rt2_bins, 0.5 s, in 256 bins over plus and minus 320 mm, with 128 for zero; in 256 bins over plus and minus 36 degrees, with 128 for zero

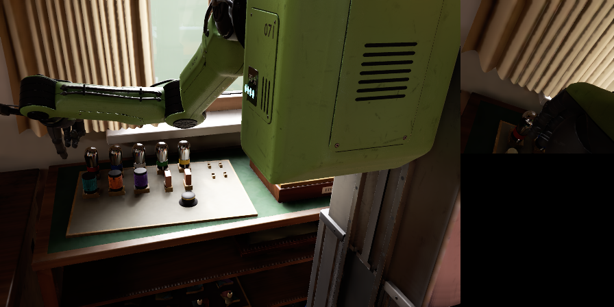R 388 -564 163, -1 -20 -98, -33 -92 19, 30, tips 15 24 124, 23 69 125, 6 69 125, -10 41 66. Base. Camera 289 382 569, -29 -86 -43, -95 31 3

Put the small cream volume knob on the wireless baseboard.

0 128 128 107 128 128 128 176 128 128 128 128 128 128 128 128 128 128 128 128 128 128 128
